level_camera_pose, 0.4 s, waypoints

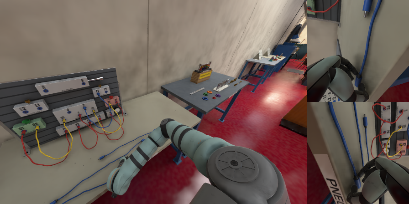R -102 637 288, 44 82 37, -64 -1 77, 12, tips 14 22 90, 14 57 92, 5 36 62. L -488 637 -7, -40 82 -42, 72 0 -69, 13, tips 14 -22 90, 14 -57 91, 5 -37 62. Base. Head -38 31. Camera 638, 3 57 82, 100 -5 0
R474659322544582537436499577012t500500500i500500500m500500500 L378659248460582458572500431013t500500500i500500500m500500500 B500500500 E500500

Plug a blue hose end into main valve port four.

R475659322544582537436499577004t501505500i501492500 L378659248460582458572499431005t501495500i501506500
